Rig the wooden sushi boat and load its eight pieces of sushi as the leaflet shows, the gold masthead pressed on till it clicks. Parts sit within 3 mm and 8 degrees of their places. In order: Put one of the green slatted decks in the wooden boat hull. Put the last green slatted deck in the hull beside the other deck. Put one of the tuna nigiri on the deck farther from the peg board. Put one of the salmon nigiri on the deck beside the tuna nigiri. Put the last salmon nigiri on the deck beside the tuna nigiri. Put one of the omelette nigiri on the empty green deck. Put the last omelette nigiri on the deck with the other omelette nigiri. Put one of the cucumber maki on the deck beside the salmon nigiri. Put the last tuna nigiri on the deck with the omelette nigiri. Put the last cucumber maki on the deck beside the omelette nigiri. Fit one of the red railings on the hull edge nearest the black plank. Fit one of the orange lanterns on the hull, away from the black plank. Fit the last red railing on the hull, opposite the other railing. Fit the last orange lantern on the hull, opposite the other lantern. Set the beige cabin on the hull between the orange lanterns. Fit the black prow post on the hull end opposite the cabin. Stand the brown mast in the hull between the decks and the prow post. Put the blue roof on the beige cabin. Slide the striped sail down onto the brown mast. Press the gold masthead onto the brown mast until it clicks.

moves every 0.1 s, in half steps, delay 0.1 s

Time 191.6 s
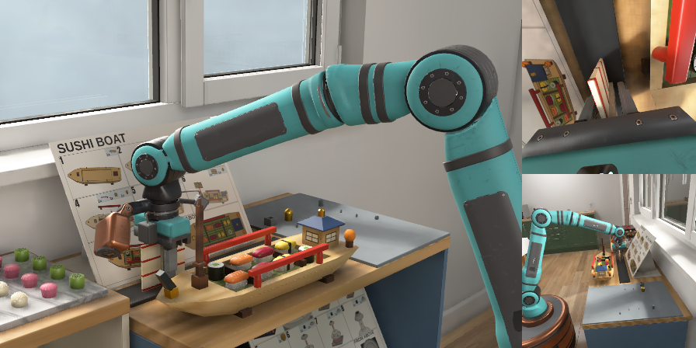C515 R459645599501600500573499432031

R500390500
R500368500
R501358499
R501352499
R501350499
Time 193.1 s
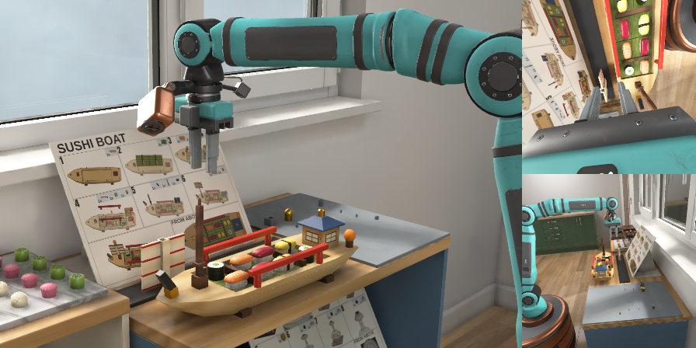C515 R480593606501600500573499432031

R616580540500502500500
R612586542
R607592540501502501500
R602594540
R595598539501502501500
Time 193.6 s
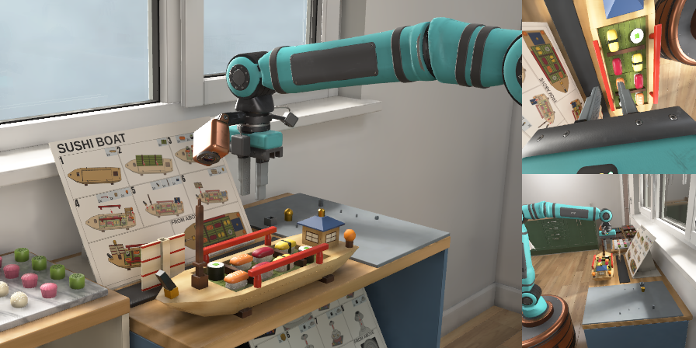C515 R503609615500600500572499431031

R582596537
R558584527500502500500
R535564516
R514538506
R507516501
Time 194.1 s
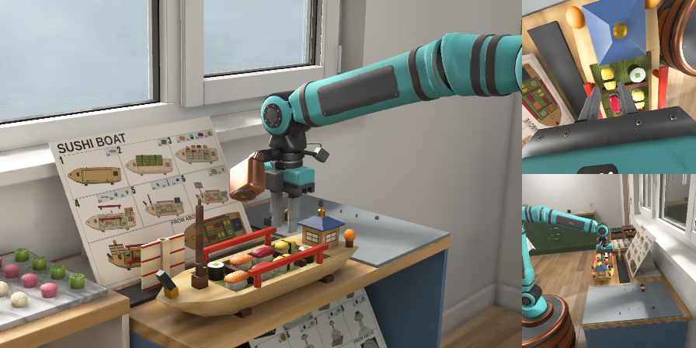C515 R517627621500600500572500430031

R503504500
hold
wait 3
R500498497
hold
hold
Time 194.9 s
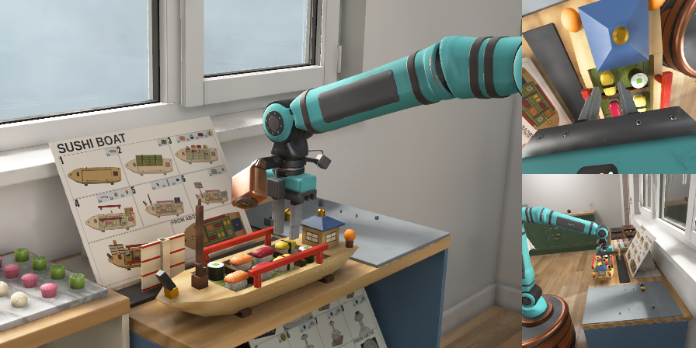C515 R518630622500600500571500430031

hold
R501500499
R501508501
R501518501
R501530501
R503536500
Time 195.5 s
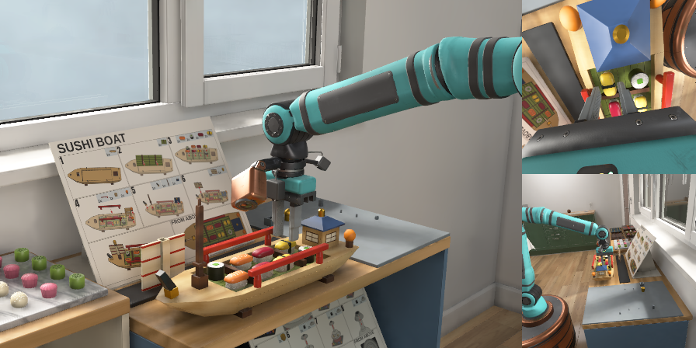C515 R518631622500600500571500430031

R503534500
R501528499
hold
R501508499
hold
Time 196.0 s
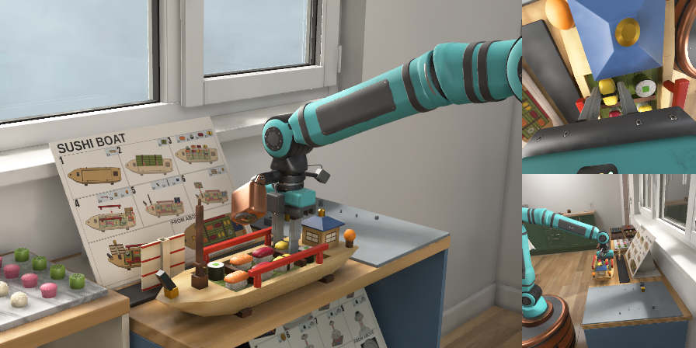C515 R518638622500600500571500430031

hold
hold
R501498499500500500497
hold
R501498499500500500497
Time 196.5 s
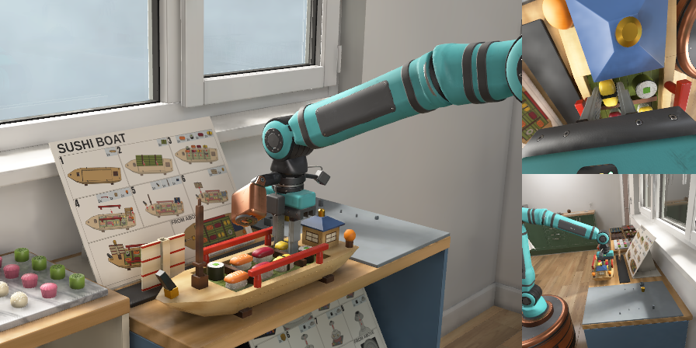C515 R518638622500600500571500430028

hold
R500498500500500500497
hold
R500496500
R501494499
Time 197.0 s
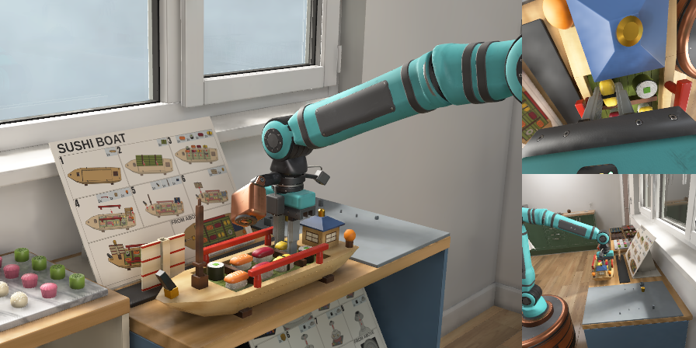C515 R518638622500600500571500430024

R501492499
R503492500
R504492501
R506496503
R506498503
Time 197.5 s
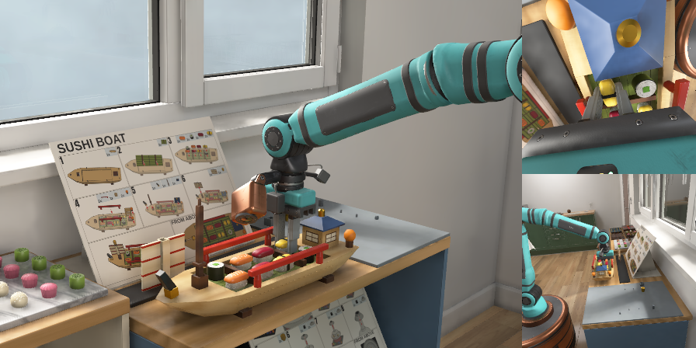C515 R518637622500600500571500430024

R504502501
R503506500
hold
hold
hold
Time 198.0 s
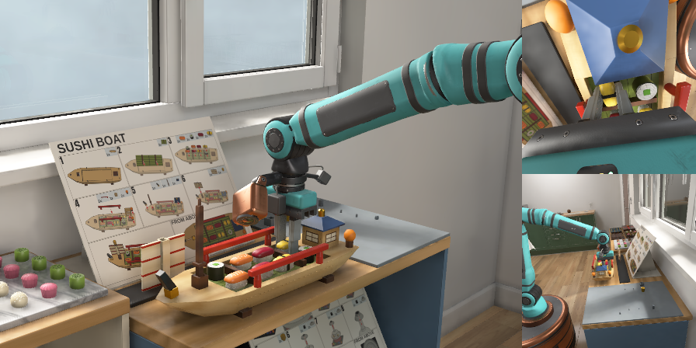C515 R519638623500600500571500430024

R500498500500500500507
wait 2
R501498499
R501496499
R501484499
R501468499
